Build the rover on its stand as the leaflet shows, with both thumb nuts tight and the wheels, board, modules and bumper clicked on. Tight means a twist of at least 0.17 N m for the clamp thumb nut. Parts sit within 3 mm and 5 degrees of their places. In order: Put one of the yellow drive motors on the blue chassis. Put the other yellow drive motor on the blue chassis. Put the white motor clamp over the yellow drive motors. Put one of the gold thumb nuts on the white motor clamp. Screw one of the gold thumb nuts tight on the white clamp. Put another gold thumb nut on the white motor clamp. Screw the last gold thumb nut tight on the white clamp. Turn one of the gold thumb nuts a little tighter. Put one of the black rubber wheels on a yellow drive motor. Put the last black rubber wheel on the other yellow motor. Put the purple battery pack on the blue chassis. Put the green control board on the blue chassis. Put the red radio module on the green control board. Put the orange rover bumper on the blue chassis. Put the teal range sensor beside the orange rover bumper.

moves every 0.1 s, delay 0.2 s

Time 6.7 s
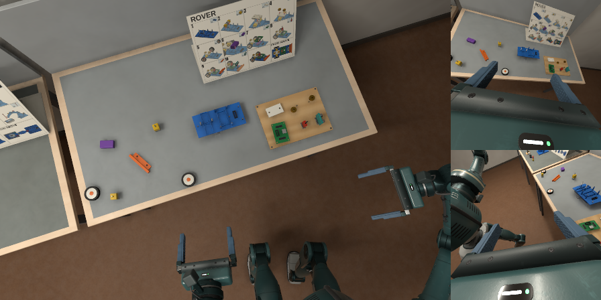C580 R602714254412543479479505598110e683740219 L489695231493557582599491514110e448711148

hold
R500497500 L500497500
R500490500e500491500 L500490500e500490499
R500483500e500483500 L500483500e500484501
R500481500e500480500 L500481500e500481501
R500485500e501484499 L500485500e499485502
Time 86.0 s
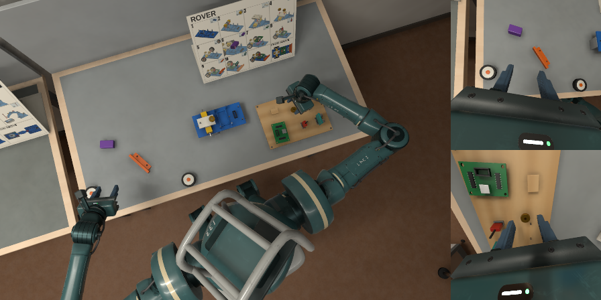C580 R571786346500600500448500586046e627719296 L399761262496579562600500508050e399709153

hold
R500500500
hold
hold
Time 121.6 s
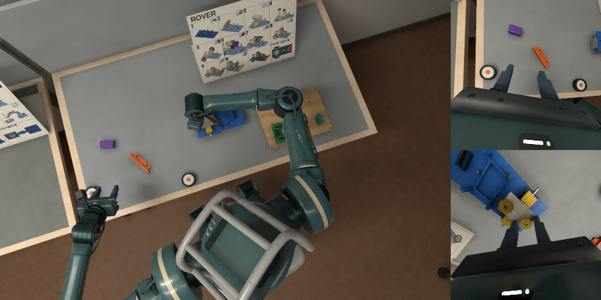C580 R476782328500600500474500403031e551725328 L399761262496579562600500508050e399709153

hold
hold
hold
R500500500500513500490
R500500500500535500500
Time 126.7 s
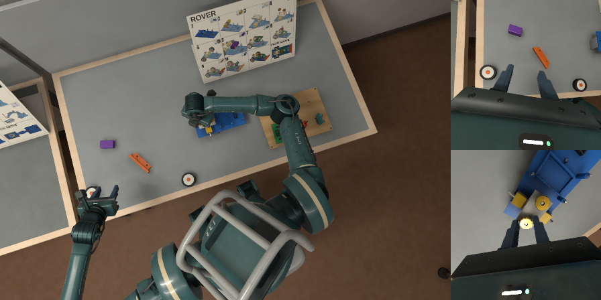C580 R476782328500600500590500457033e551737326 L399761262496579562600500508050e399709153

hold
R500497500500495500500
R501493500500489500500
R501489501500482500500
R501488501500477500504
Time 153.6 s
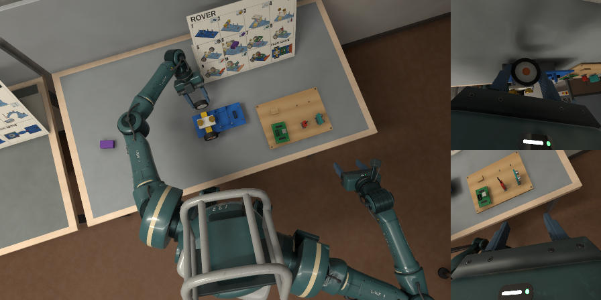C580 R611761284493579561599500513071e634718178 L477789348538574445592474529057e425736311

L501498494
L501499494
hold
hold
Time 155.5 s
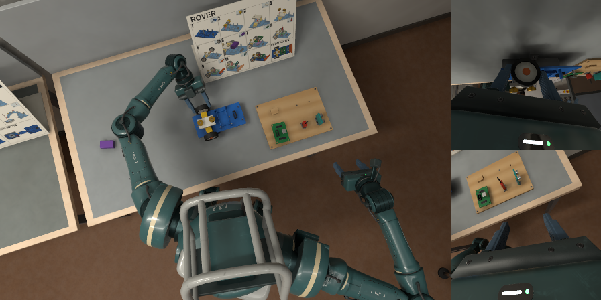C580 R611761284493579561599500513071e633718178 L478789343538573444592474528057e420737309

L503500491
L504500489
L504500486
L505500485
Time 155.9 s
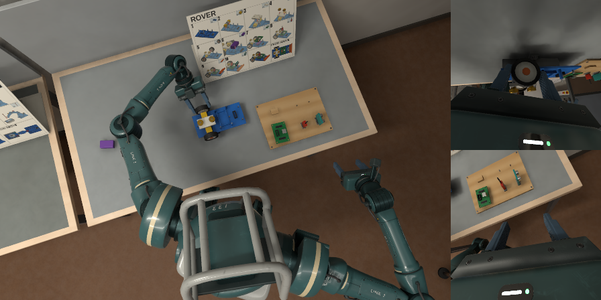C580 R611761285493579561599500513071e633718178 L478789342538574445592474529057e419737309

hold
L504501488
hold
hold
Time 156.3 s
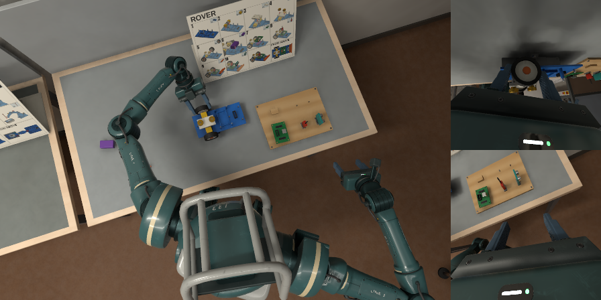C580 R611761285493579561599500513071e633718178 L479789341539574446592474529057e417737308

L502501494
L500501498
L499501503
L497501507
L497500507
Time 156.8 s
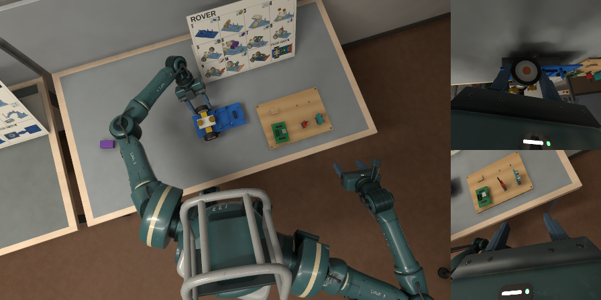C580 R611761284493579561599500513071e634718178 L479789341539573444592474529057e419737308

hold
hold
L498500505
L498500503
L499500502
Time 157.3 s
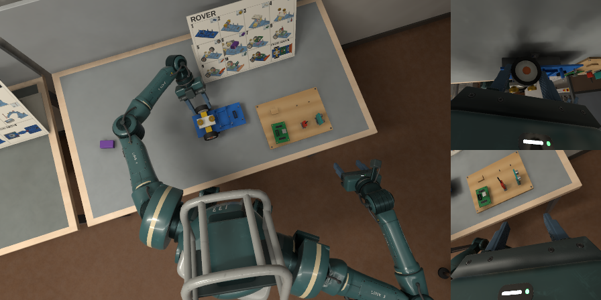C580 R611761284493579561599500513071e634718178 L479789342539572442592474529057e421737309

L499500500502500501514
L500500500501500501500
hold
L500500500
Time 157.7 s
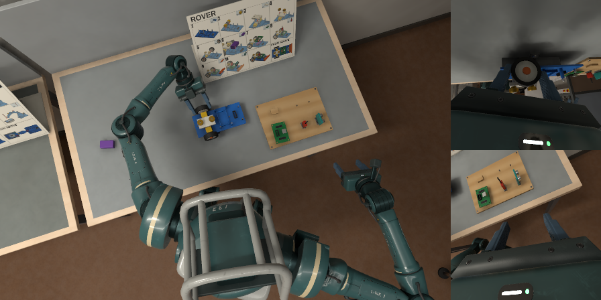C580 R611761284493579561599500513071e633718178 L479789342538572443592474529063e420737309

hold
hold
hold
L498490503
L495480507500500500487
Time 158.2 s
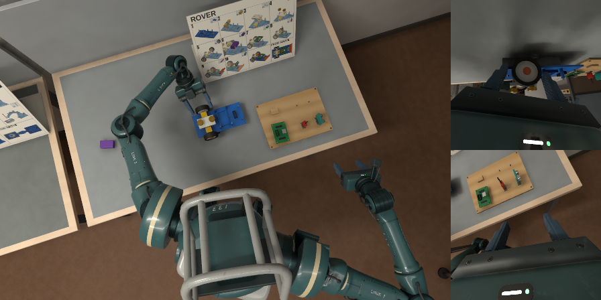C580 R611761284493579561599500513071e633718178 L479789341538573443592474528071e420737309

L490475508500499502500
L485477505500498505500
L475486497500495512500
L466496489501492518500
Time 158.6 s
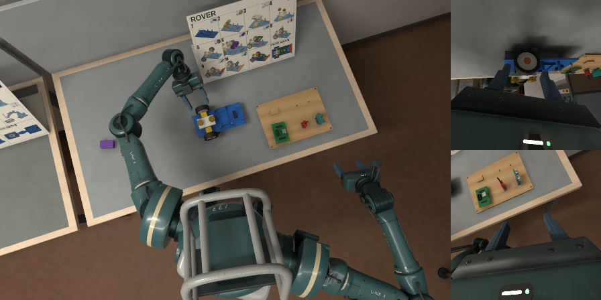C580 R611761284493579561599500513071e633718178 L476781344537574443593476529058e419734309

L458503483502489523500
L452504480503486525500
L448505479504484526500
L447505479505484527500
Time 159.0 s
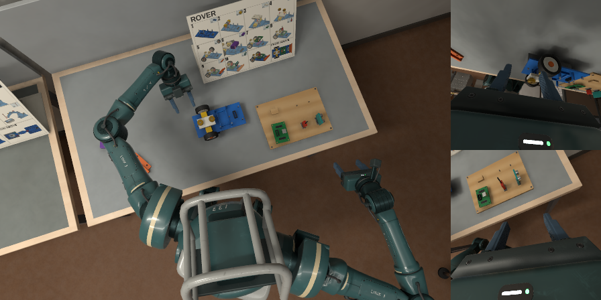C580 R611761284492579561599500513071e633718178 L460780339522583449591501542058e409729305

L447504479507484527500
L447503479509483526500
L447503479510482524500
L447504479511482524500
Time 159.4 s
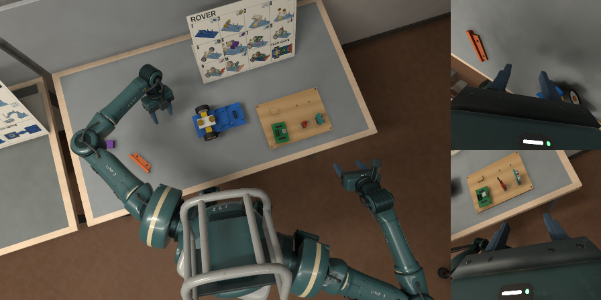C580 R611761284492579561599500513071e633718178 L438782330499592461572528564058e395724293

L447504478513482523500
L447502479515483522500
L447501479517483521500
L448502480518483520500
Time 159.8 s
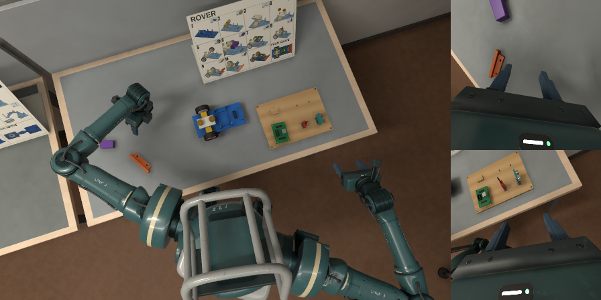C580 R611761284492579561599500513071e633718178 L415783321475594475540534585058e384720278

L450502481518484518500
L454501482517486516500e490491463
L461502484515488513500
L470505488513491509500
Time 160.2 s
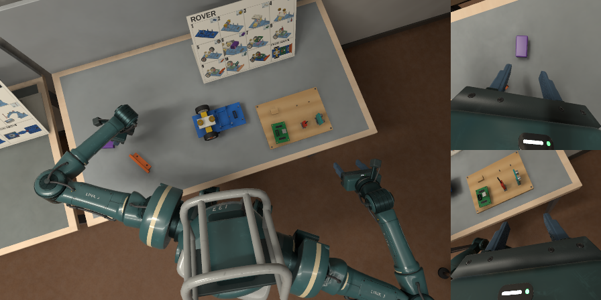C580 R611761284492579561599500513071e633718178 L393784312454588490510516598058e377715261

L478511493508495506500
L486514497504498503500
L493511499501499501500
hold
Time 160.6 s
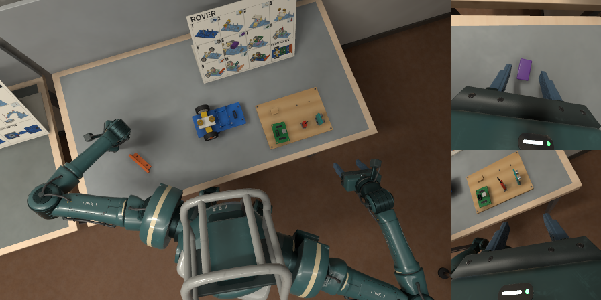C580 R611761284493579561599500513071e633719178 L382787308444583498498501600058e375712250

hold
hold
L500507500
L500513501
L499515501
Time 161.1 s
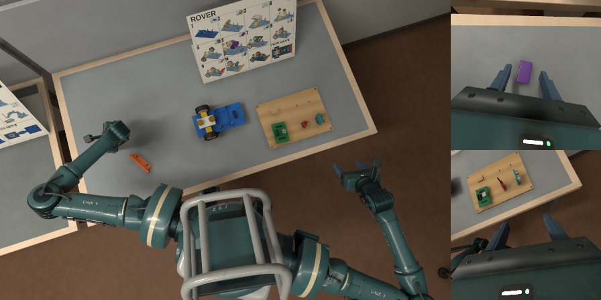C580 R611761284493579561599500513071e633719178 L380789308444583498497500600058e375712250

L498514501501500500500
L498513500
L499511500
L499507500
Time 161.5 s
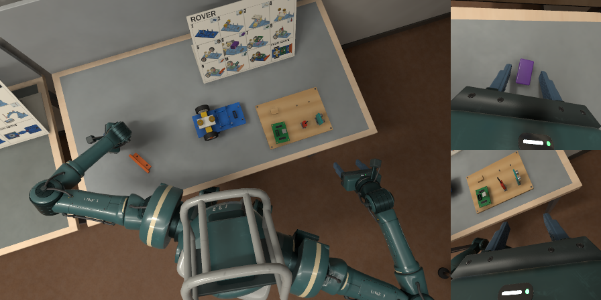C580 R611761284493579561599500513071e633719178 L380795308444583499497500600058e376713253

hold
hold
L500500500500500500460
L500500500500500500460
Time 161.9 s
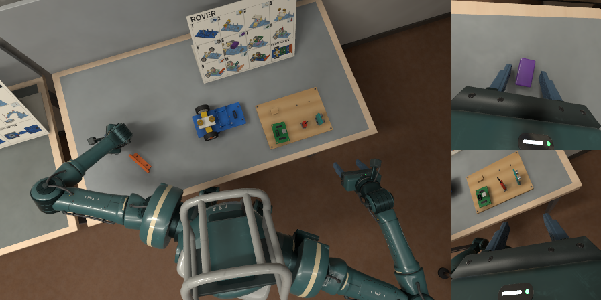C580 R611761284493579561599500513071e633719178 L380798308444583499497499600058e376713254

L500500500500500500460
L500500500500500500460
L500500500500500500463
hold
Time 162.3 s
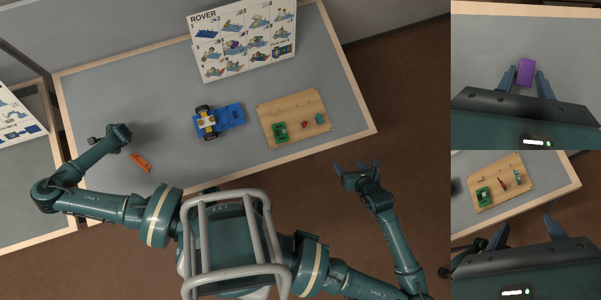C580 R611761284493579561599500513071e633719178 L380798308444583499497499600037e376713254

hold
hold
L501489500
L502478500
L509473502500503499500
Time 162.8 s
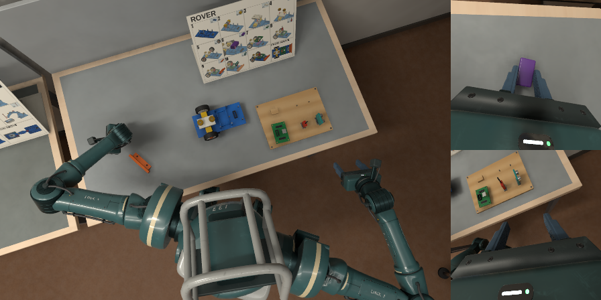C580 R611761284493579561599500513071e633719178 L380798308444583499497499600031e376713254

L518474504499506499500
L531475507499509498500
L542476509498512497500
L547477510498514497500
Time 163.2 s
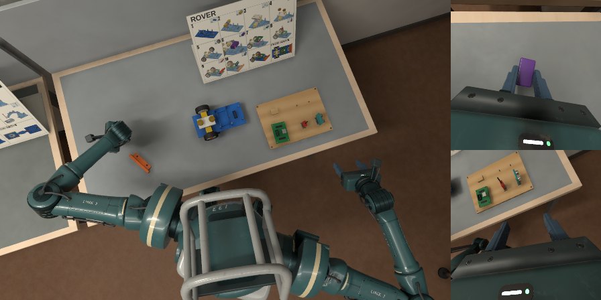C580 R611761284493579561599500513071e633719178 L384788309445584501502500600031e375712251

L548477511499514497500
L549477511499515497500
L549477511499515497500
L549478511500515498500
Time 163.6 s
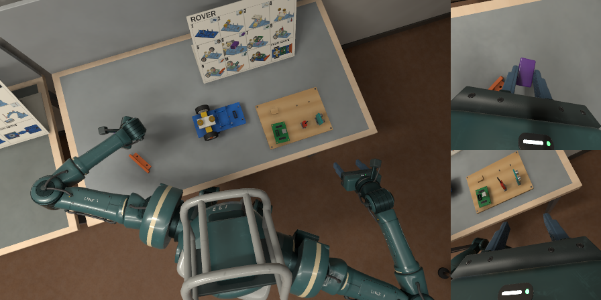C580 R611761284493579561599500513071e634719178 L402778313450586510521501598031e376714257

L550480511500516499500
L552484511500516499500
Re501500500 L553487512500516499500e524505545
L553491512501516499500e527502544
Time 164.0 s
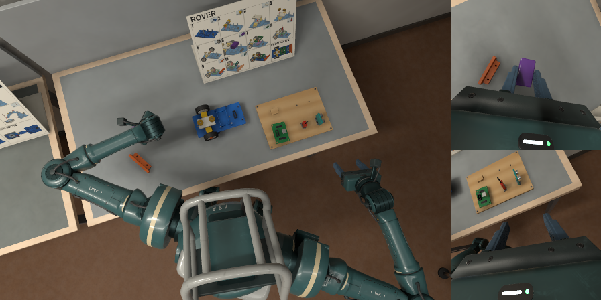C580 R611761284493579561599500513071e634719178 L423768317455587520543501590031e381718272

L554495512501517499500
L555500511501517499500e536501541
L555502512501517499500e538492538
L555505512501517500500e539486535
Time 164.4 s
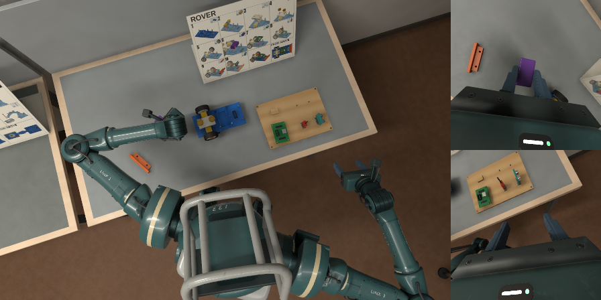C580 R611761284493579561599500513071e634719178 L446764322463587531564500577031e393720291

L554508511501517500500e541487530
L554511511502517500500e542495527
L553513511503517501500e542503523
L552513511503516502500e542505520
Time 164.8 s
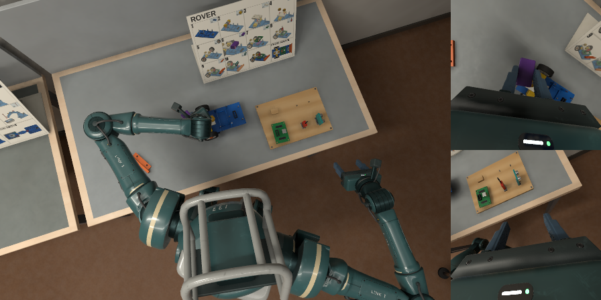C580 R611761284493579561599500513071e634718178 L469766327471587541581499559031e410716306

L549512510503515502500e540504517
L540513508502512501500
L529516506502509501500
L516520504501506500500
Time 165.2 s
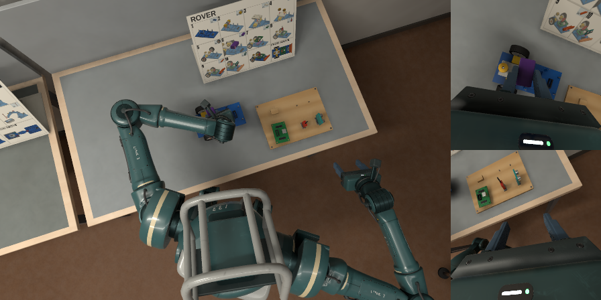C580 R611761284493579561599500513071e634719178 L491771332479584550592500539031e428717315

L507520502501503500500
L502513500
hold
hold
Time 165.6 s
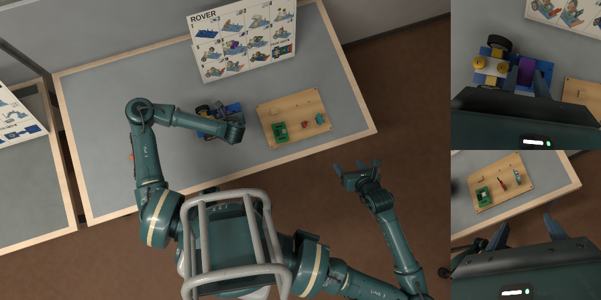C580 R611761284493579561599500513071e634719178 L500779334483583553596500530031e435721317

hold
L499504500
L498509501
L498511501
L499510500
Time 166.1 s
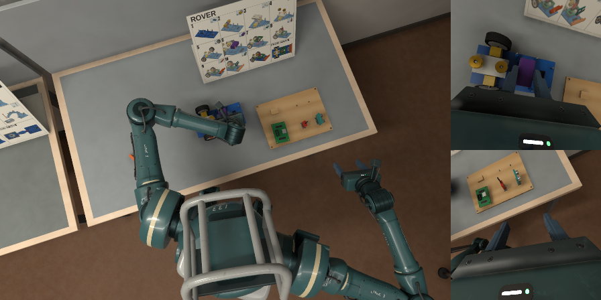C580 R611761284493579561599500513071e633719178 L500781334483583553596500529031e436722317

hold
L500502500
L500500500
hold
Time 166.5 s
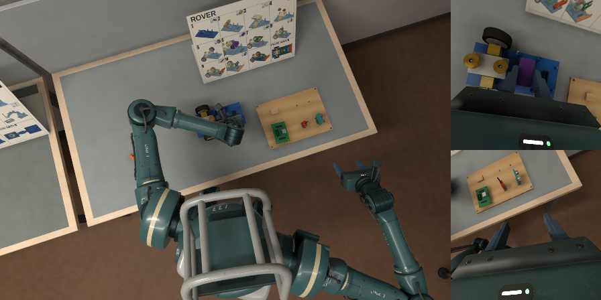C580 R611761284493579561599500513071e633719178 L499785334483583553596500530031e436724317

hold
L500503500499500500500
L500506500
L500508500
L500507500
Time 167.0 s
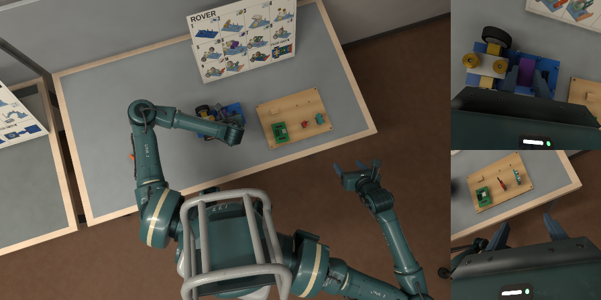C580 R611761284493579561599500513071e633719178 L499786334483583553596500530031e435724317

L500504500
hold
L500502499500500501500
hold
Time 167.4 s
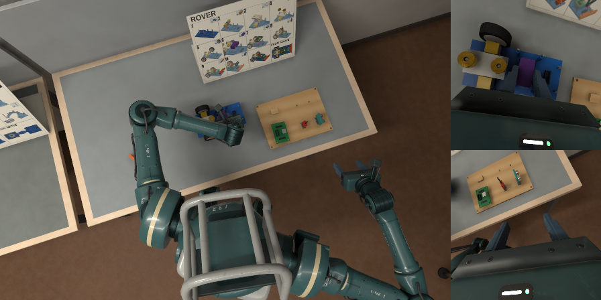C580 R611761284493579561599500513071e633719178 L499788334484583553596500530031e436725317

hold
L499502500499500500510
L499502500499500500508
L500501500
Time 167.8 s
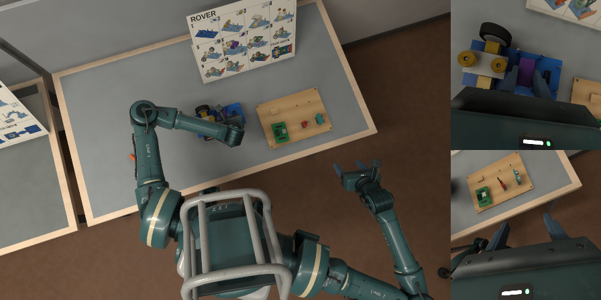C580 R611761284493579561599500513071e633719178 L499788334483583554595501530031e436726317

hold
hold
hold
L501489497
L503479493499500500540
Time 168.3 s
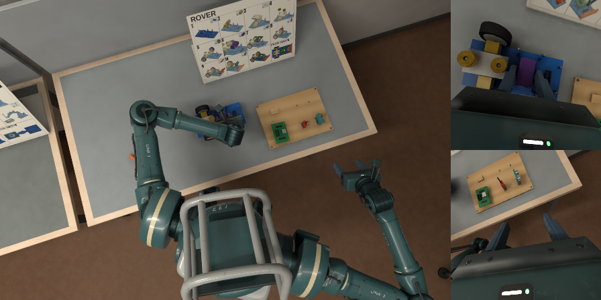C580 R611761284493579561599500513071e633719178 L499788334483583553595501530039e436726317

L507474492499502500540
L513476493498506500540e507486502
L523485499496513500540e510488502
L533496503494520499540e511493502
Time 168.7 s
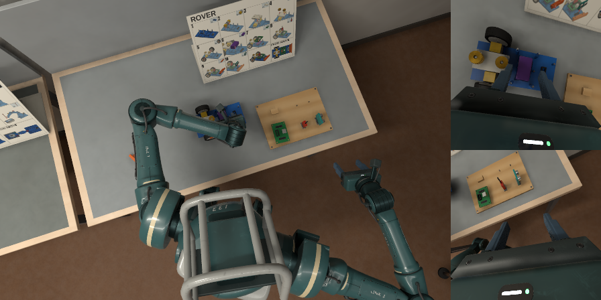C580 R611761284493579561599500513071e633719178 L501780331484584552596501528059e437723317

L543504507494526499536
L549506507494530499500
L551505506496533498500
L550506503498535496500
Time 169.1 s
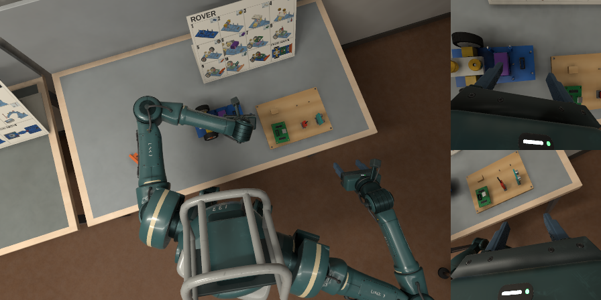C580 R611761284493579561599500513071e633719178 L517778333500588548600502496095e442719318

L546506499500535495500
L541505493502535495500
L535505486503535495500e503503500
L531505482503534494500e500502500
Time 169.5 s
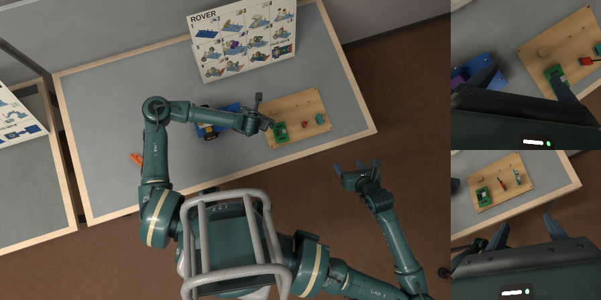C580 R611761284493579561599500513071e633719178 L539781332530588537582497443108e448722318

L527505480505533493500
L524505478507531492500
L521506479507527493500
L518508484506521494500
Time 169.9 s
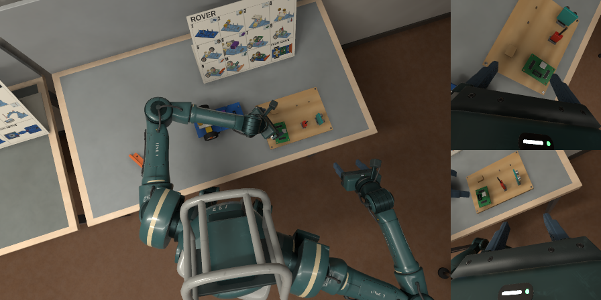C580 R611761284493579561599500513071e633719178 L551783324552582523545496411108e448724318

L514512491505514495500
L510515496503507497500
L506511498
L502504500
